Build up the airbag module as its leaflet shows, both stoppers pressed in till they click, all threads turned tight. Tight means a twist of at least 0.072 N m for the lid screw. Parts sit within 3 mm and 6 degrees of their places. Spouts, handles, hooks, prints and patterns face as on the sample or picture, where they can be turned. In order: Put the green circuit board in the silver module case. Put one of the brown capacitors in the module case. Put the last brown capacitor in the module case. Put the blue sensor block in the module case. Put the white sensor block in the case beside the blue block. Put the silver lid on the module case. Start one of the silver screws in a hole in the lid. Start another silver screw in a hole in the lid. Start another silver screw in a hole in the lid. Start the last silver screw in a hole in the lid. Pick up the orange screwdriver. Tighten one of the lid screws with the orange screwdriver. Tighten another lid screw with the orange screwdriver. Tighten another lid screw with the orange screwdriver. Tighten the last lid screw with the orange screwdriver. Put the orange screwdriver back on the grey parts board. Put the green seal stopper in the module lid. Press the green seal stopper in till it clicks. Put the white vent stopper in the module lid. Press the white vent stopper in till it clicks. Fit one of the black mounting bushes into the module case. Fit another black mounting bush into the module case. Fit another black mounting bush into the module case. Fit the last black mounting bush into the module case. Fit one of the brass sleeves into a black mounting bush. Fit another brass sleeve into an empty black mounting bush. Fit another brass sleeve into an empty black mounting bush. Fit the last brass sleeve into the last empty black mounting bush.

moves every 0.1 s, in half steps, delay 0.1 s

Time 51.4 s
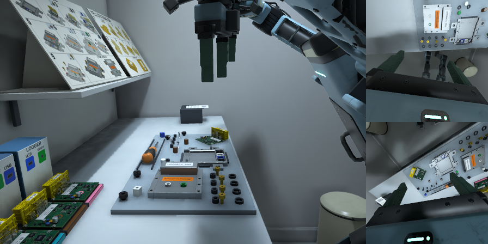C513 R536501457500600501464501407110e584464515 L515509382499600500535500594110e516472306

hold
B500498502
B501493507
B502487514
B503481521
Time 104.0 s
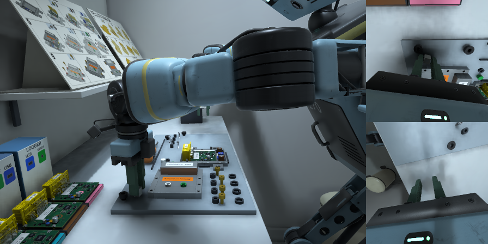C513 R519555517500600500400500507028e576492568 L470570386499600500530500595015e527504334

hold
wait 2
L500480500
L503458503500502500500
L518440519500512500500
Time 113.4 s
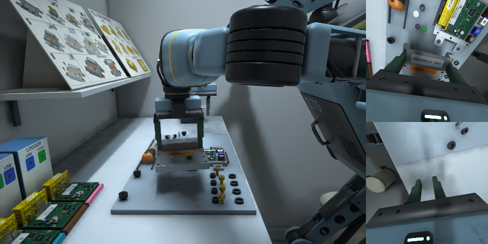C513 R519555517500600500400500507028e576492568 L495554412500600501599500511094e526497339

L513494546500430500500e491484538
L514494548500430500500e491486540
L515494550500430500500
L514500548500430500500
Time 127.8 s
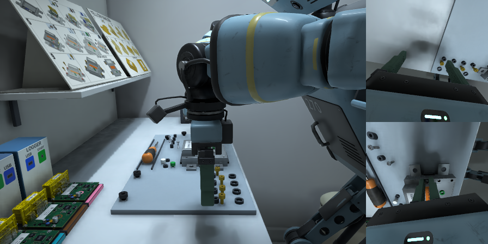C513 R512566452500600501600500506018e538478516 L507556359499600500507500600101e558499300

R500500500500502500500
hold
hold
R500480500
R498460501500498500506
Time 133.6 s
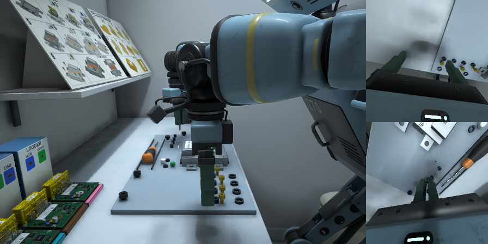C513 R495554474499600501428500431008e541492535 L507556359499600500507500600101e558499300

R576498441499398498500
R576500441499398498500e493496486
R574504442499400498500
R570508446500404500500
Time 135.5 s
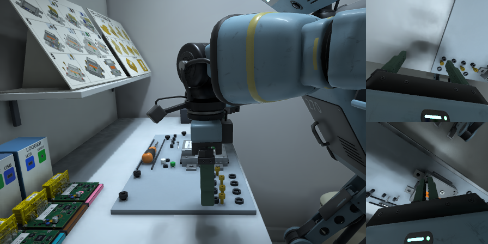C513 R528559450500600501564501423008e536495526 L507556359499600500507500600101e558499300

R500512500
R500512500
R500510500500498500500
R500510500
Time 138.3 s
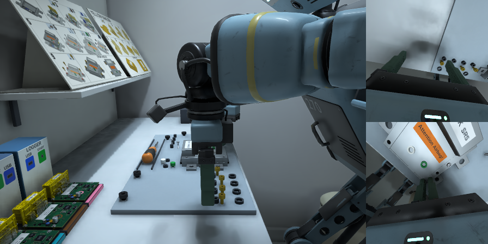C513 R528566450500600501421499561008e536495525 L507556359499600500507500600101e558499300

R500502500500610500500e500492496
R500502500500610500500
R500502500500610500500
R500502500500610500500e500490496
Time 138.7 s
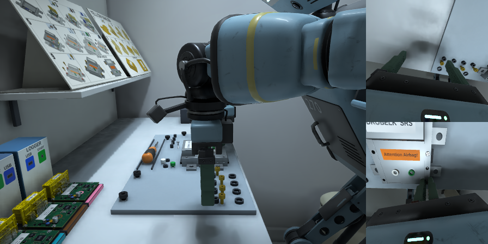C513 R528566450500600501493499600008e536493525 L507556359499600500507500600101e558499300

R500502500500608500500
R500502500500608500500
R500502500500608500500e500490496
R500502500498598501500
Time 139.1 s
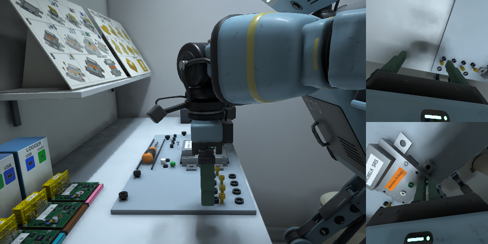C513 R528566450500600501561499579008e536492524 L507556359499600500507500600101e558499300

R500502500498580501510
R500502500500548500507
hold
hold
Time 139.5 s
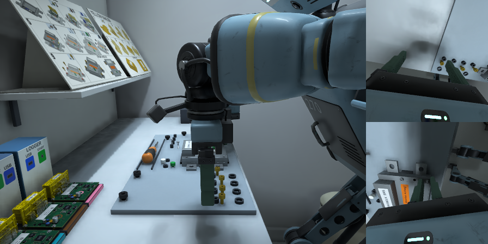C513 R528566451499600501597500523017e536490524 L507556359499600500507500600101e558499300

hold
hold
R498482501
R494464502500498500506
R486460507500484500500
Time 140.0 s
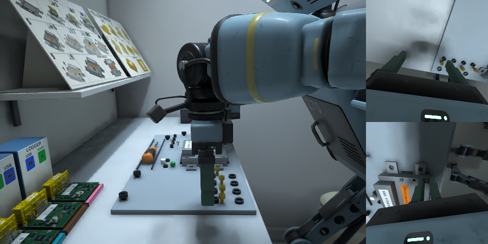C513 R528565451500600501598500522015e537490524 L507556359499600500507500600101e558499300

R478470515500466500500
R472480517500438500500e507494514
R470488516500414500500
R470492516500402500500
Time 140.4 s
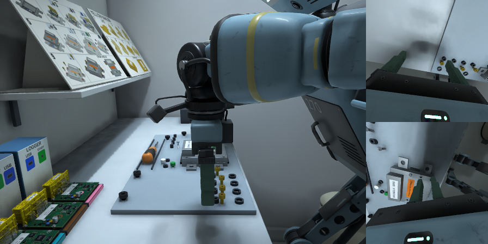C513 R523558453500600501588500547021e538487527 L507556359499600500507500600101e558499300

R467494519500400500500
R463494522500400500500
R462496523500400500500
R461498521500400500500
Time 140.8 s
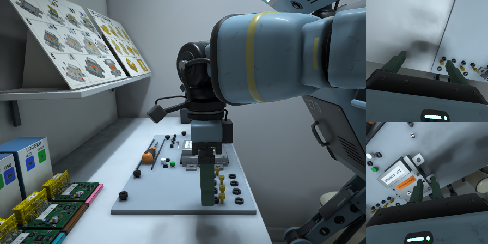C513 R517556456500600500542500591021e539491530 L507556359499600500507500600101e558499300

R461498521501402502500e503506507
R462498523501402502500
R460500524500400500500
R459502522500400500500
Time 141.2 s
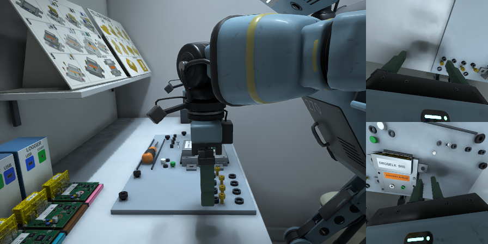C513 R507556462500600500460500591021e539493531 L507556359499600500507500600101e558499300

R461506521500400500500
R463506520500402500500e497510497
R463506522501402502500e497508497
R465506520501400502500e497512497
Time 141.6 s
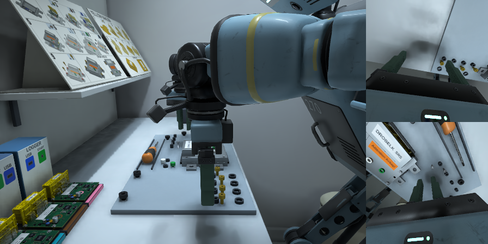C513 R499556466500600500408500539021e539497532 L507556359499600500507500600101e558499300

R468508518500402500500e497514497
R473506514500408500500e496510495
R479510512500420500500e496508495
R483508511500450500500
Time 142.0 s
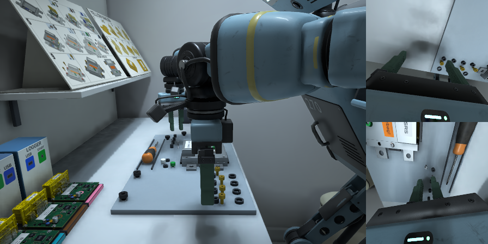C513 R491558470500600500405500467021e538499531 L507556359499600500507500600101e558499300

R483510511500478500500
R488514509
R493512505
R496506501501500502500
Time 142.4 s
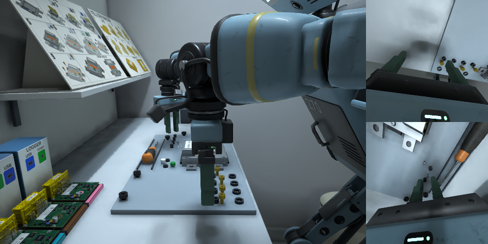C513 R488560472500600500416500446021e538501531 L507556359499600500507500600101e558499300

hold
R500500500
hold
hold
R500512500
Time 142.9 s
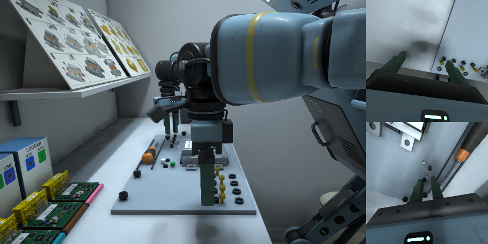C513 R487561472499600500416500446021e538501531 L507556359499600500507500600101e558499300

R500522500
R500526500
R500524500
R500520500
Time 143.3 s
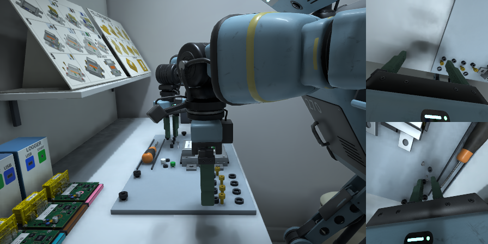C513 R487564472499600500416500446021e537503531 L507556359499600500507500600101e558499300

R499512498
hold
hold
R500500500500500500479
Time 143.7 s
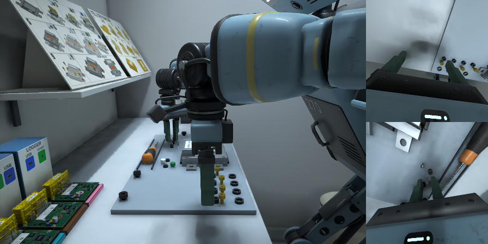C513 R487567472499600500416500446021e537505530 L507556359499600500507500600101e558499300

hold
hold
hold
hold
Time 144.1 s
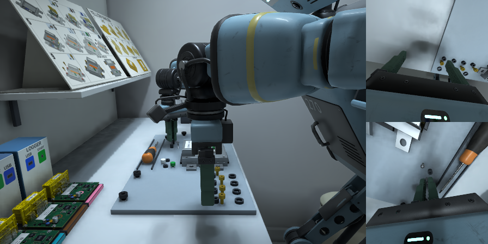C513 R487567472499600500416500446008e537505530 L507556359499600500507500600101e558499300

hold
R500476500
R501452497500498500500
R510434486500490500500
R522432473499476498500
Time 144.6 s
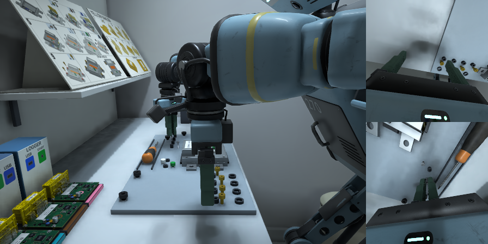C513 R488561472499600500417500445008e537502531 L507556359499600500507500600101e558499300

R534444455500444500500
R544466441502414499500
R552482429502402499500e489486470
R557490425499400498500
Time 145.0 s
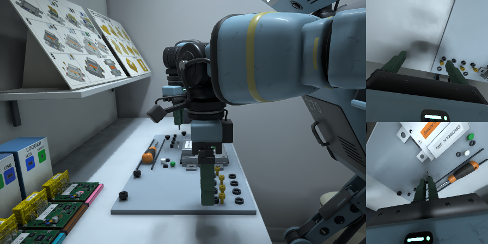C513 R496550461499600501453500412008e537497527 L507556359499600500507500600101e558499300

R560494422499398498500
R560498422499398498500
R560502422500398500500
R560506422500398500500
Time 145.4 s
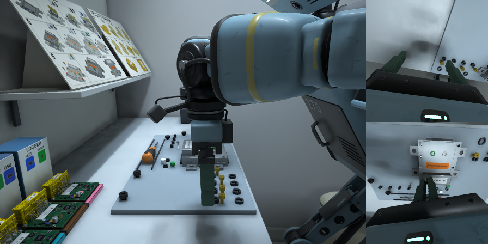C513 R510549444500600501529501404008e533497519 L507556359499600500507500600101e558499300

R557510425499400498500e487502443
R553512431499404498500e489506447
R539512449498422501500e492510456
R525516469500444500500
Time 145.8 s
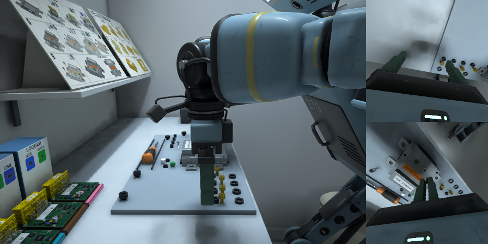C513 R522552429500600501586500448008e531498506 L507556359499600500507500600101e558499300

R515522477498470501500
R516538481499490498500
R510530488500498500500
R502520495
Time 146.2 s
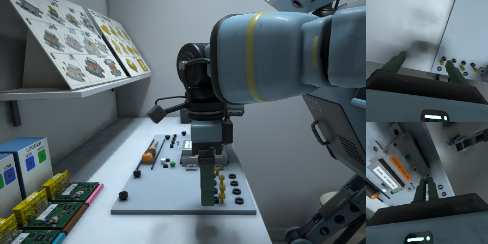C513 R526558424500600501594500467008e530502501 L507556359499600500507500600101e558498300

R500510500
hold
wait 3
R500502500
R500506500
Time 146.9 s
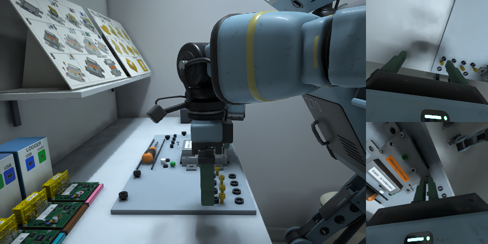C513 R526559424500600501594500466008e530503501 L507556359499600500507500600101e558498300

R503510501500498500500
R503512501
R500512500
R500510500
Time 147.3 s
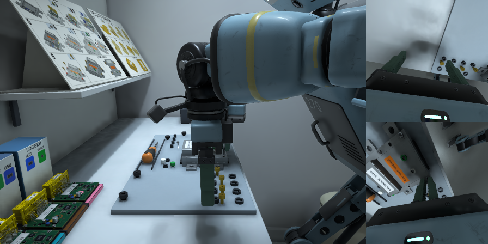C513 R526561424500600501594500467008e530504501 L507556359499600500507500600101e558498300

R500510500
R500512500
R500512500
R500510500
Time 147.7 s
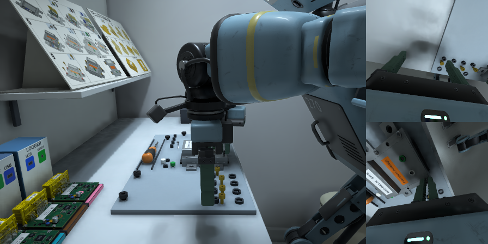C513 R526564424500600501594500467008e530506501 L507556359499600500507500600101e558498300

R500510500
R500510500
R500508500
hold
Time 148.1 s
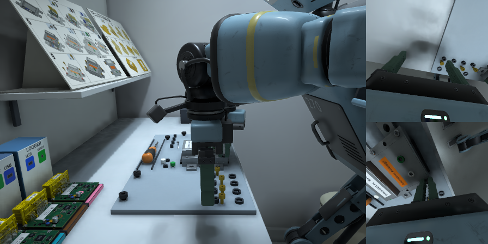C513 R526566424500600500594500467008e530507501 L507556359499600500507500600101e558498300

hold
R500504500500536500500
R500504500500576500500
R500504500500596500500e499498503
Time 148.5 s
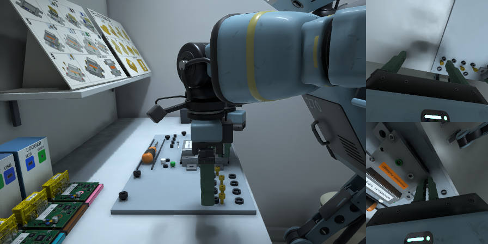C513 R526566424500600501587501450008e530507501 L507556359499600500507500600101e558498300

R500504500500606500500
R500504500500610500500
R500504500500610500500
R500504500500610500500
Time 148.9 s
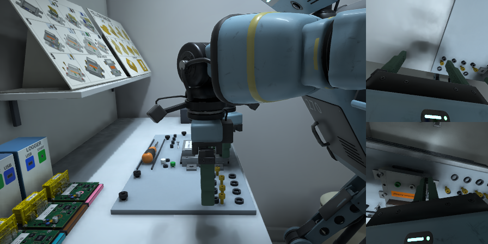C513 R526566424500600501534501406008e529507501 L507556359499600500507500600101e558499300

R499504503500610500500e501496502
R499504503500610500500
R499504503500612500500
R499504503500610500500
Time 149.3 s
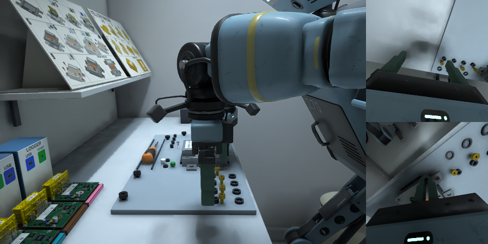C513 R526566424500600501454500411008e529506500 L507556359499600500507500600101e558498300

R499504503500610500500e500498500
R499504503500612500500
R501504504500610500500
R501506504500610500500
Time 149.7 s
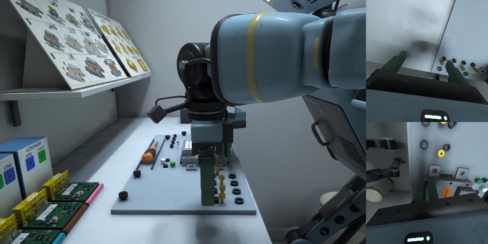C513 R526566424500600501401500485008e529506500 L507556359499600500507500600101e558499300

R501506504500610500500e500496500
R501506504500610500500
R501506504500610500500
R501506504500610500500
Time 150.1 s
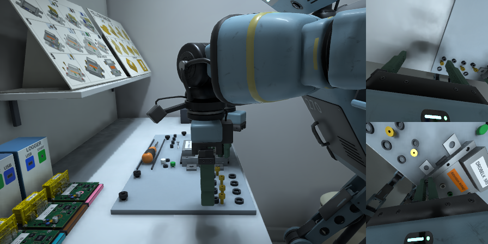C513 R526566424499600500416499555008e529505501 L507556359499600500507500600101e558499300

R501506504501610497500
R503506503501610497500e500496500
R503506501500610500500
R503506501500610500500
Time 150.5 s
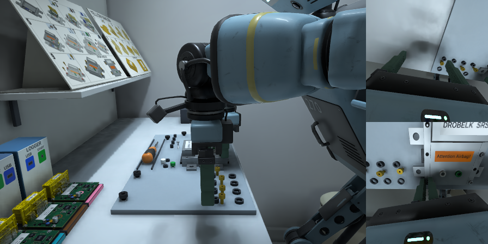C513 R526566424500600500484500599008e529505501 L507556359499600500507500600101e558499300

R503506501500610500500
R503506501499610498500
R503506501499610498500e500498500
R503506501500600500500
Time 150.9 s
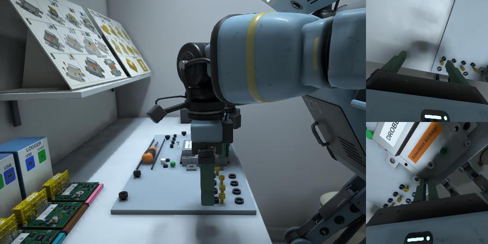C513 R526566424500600500570500571008e529505501 L507556359499600500507500600101e558499300

R503506501500586500510
R503506501499552498507
hold
R502506499500502500500
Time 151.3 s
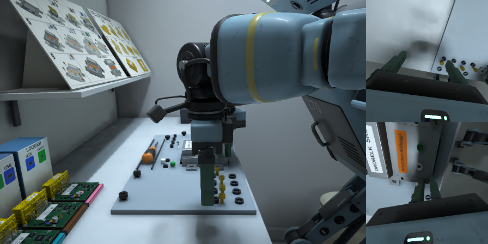C513 R526566424500600501596500528015e529504501 L507556359499600500507500600101e558499300

hold
hold
R500486500
R497464503500498500506
R488454513500488500500
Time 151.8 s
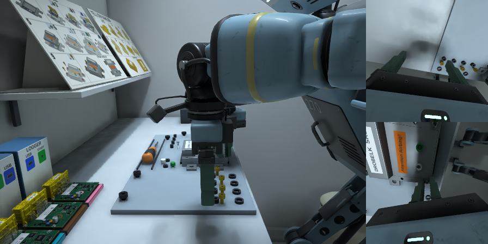C513 R526566424500600501596500527015e530503501 L507556359499600500507500600101e558499300

R481462524500470500500
R475474531500440500500
R472482534500414500500
R471488537500404500500
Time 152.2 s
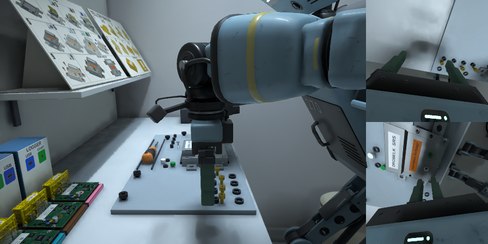C513 R522557429500600501586500551021e530500505 L507556359499600500507500600101e558499300

R466492541500402500500
R463494544500400500500
R464496546500400500500
R466500545500402500500
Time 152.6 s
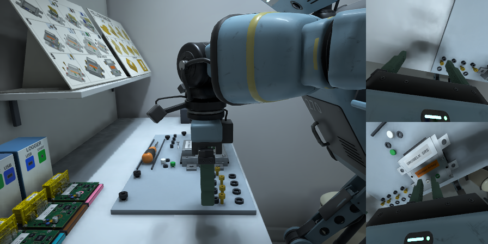C513 R515555437500600500530500595021e531501513 L507556359499600500507500600101e558499300

R466500545501404502500e508498527
R465502543501404502500
R465502543500404500500
R466506545502406499500
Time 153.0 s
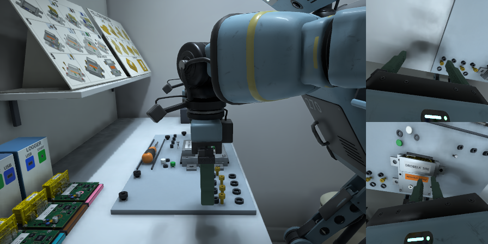C513 R507554447499600500458499591021e533502519 L507556359499600500507500600101e558498300

R465504543500404500500
R469506542500404500500
R470508539500402500500
R474510533500408500500
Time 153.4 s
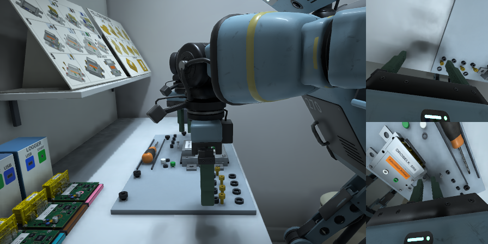C513 R500555455500600500413500549021e535504525 L507556359499600500507500600101e558498300

R479510525500422500500
R484512521500448500500
R485516518501476502500
R489518515501492502500
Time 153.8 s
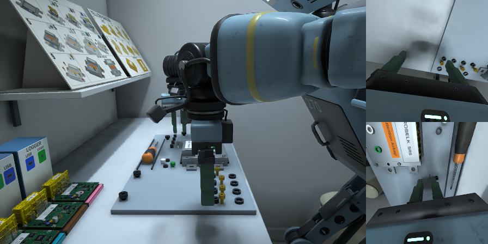C513 R494558462500600500401500485021e536506527 L507556359499600500507500600101e558498300

R495516508
R499510503
hold
hold
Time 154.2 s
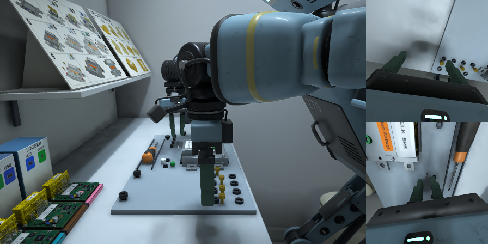C513 R493561464499600500402500481021e536508528 L507556359499600500507500600101e558498300

hold
hold
R499512498
R499522498
R500528500
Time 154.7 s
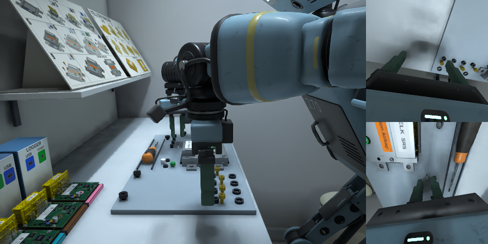C513 R493563464499600500402499482021e536508528 L507556359499600500507500600101e558498300

R500526500
R500518500
R500510500
hold
